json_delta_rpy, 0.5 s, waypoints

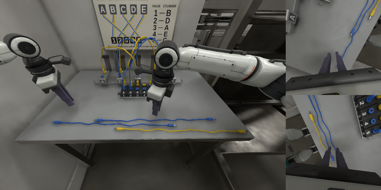R 428 -63 87, 3 1 -100, 88 -48 3, 20. L 478 361 96, 5 -1 -100, -85 -52 -3, 21. Base. Head 0 43. Camera 153 0 443, 73 0 -68, 0 -100 0

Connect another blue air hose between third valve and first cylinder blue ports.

{"right": {"position": {"x": -26.8, "y": -32.3, "z": -20.6}, "rotation": {"roll": -20.1, "pitch": 10.8, "yaw": 22.6}}, "left": {"position": {"x": -55.4, "y": 33.5, "z": -28.6}, "rotation": {"roll": 19.8, "pitch": 12.4, "yaw": -23.9}}, "base": {"forward": 0.1, "left": 0.0, "turn_left": 0.0}}
